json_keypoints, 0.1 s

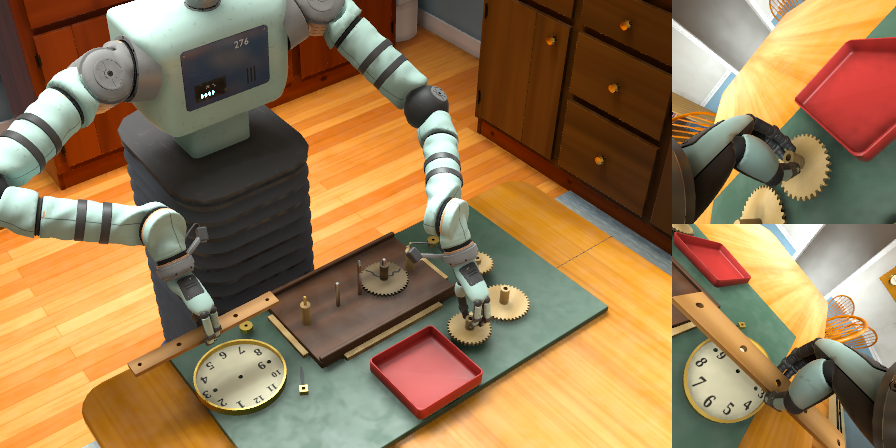R 413 -266 136, 0 0 -100, 100 0 0, 27, tips 13 19 104, 18 59 105, 4 59 105. L 618 176 60, 0 0 -100, -100 1 0, 11, tips 12 -27 104, 20 -51 105, 5 -51 105. Base. Camera 1453 -682 1264, -64 43 -63, 58 81 -3
{"right": {"points": [412.9, -265.5, 256.0, 389.4, -265.7, 136.0, 436.3, -265.8, 136.0], "thumb": [12.6, 19.5, 104.4], "index": [17.9, 58.6, 105.0], "middle": [3.5, 59.2, 105.0]}, "left": {"points": [618.7, 176.4, 179.8, 602.9, 176.3, 59.8, 634.1, 176.1, 59.8], "thumb": [12.2, -26.8, 103.9], "index": [20.3, -50.6, 105.2], "middle": [5.1, -50.5, 104.9]}, "base": [0.0, 0.0, 0.000]}

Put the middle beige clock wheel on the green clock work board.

{"right": {"points": [412.9, -265.2, 256.2, 396.8, -265.6, 136.2, 428.9, -265.7, 136.2], "thumb": [14.3, 38.1, 99.3], "index": [16.8, 47.0, 102.2], "middle": [3.7, 53.5, 103.2]}, "left": {"points": [618.6, 176.7, 180.0, 602.1, 176.4, 60.0, 634.7, 176.2, 59.9], "thumb": [12.3, -26.5, 103.6], "index": [20.3, -52.7, 105.2], "middle": [5.0, -51.4, 104.7]}, "base": [0.1, 0.0, 0.000]}
